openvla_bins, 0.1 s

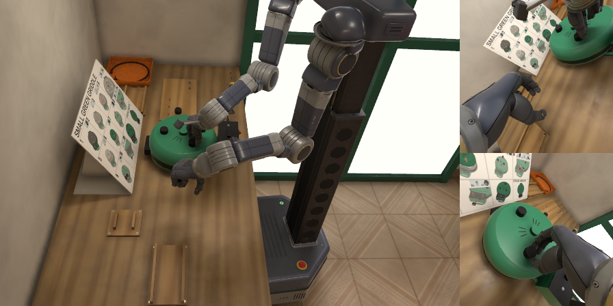R -121 -43 1438, -7 71 70, -39 -66 64, 14, tips 12 33 123, 23 64 124, 5 58 124, -10 43 55, -22 42 50. L -121 100 1226, -8 72 69, 82 44 -36, 41, tips 15 -19 125, 24 -74 125, 6 -75 125, -10 -40 66, -21 -39 59. Base. Camera 1092, 8 -72 -69

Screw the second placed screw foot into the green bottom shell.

128 128 128 128 128 128 31 125 126 128 128 130 128 128 128 128 128 128 128 128 128 128 128 128 128 128 128 128 109 128 128 128 128 128 128 128 128 128 128 128 128 128 128 128 128 128 128
